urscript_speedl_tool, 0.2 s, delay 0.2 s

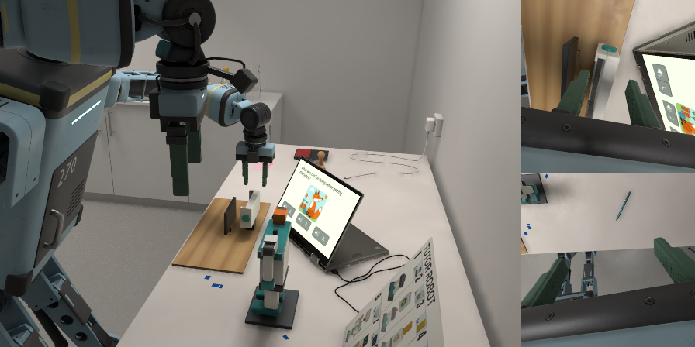R -99 266 647, 0 100 0, -2 0 -100, 110. L -8 607 1388, 0 100 0, 98 0 -19, 47. Base. Camera 757, 1 39 92, 100 -1 0

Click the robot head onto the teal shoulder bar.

speedl(in_tool([0.000, 0.000, 0.000, 0.00, 0.00, 0.00]), a=5) # right
rq_move(0) # right
speedl(in_tool([-0.089, 0.009, 0.081, 0.00, 0.00, 0.00]), a=5) # left
rq_move(145) # left
set_base([0.000, 0.000, 0.00])
